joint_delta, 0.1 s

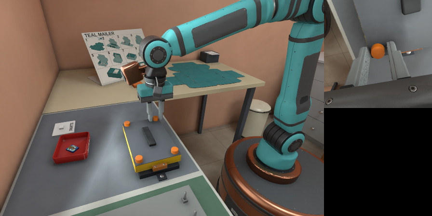R joints -34 8 101 0 71 85, 606 373 57, -1 0 -100, 78 63 -1, 28. Base. Camera 414 875 395, 28 -83 -49, -94 -33 2

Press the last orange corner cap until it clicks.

R500498492500510500506
